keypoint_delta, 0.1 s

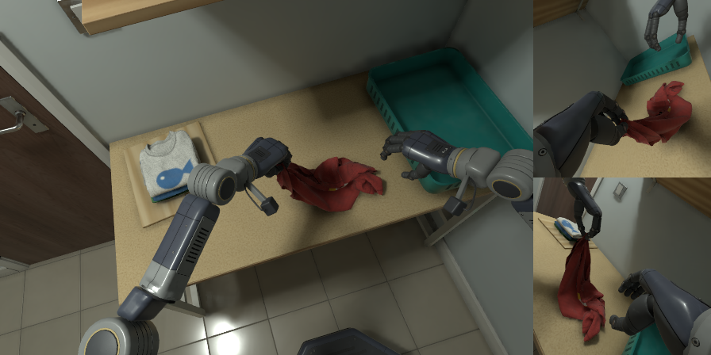R 239 673 370, -24 94 24, -66 -34 67, 46, tips 15 16 124, 21 77 125, 4 78 125, -13 78 121, -27 80 109. L -28 682 379, 16 96 22, -62 28 -74, 0, tips 15 -47 121, 21 -59 125, 4 -57 125, -12 -54 121, -27 -56 109. Base. Camera 1687, -8 88 46, 100 9 0

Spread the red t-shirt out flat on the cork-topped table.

R505500500497500501490494504t500499500i500501500m500500500r500500500l500500500 L509477496500499509502494518t502485493i499512496m501504498r500500500l500499500
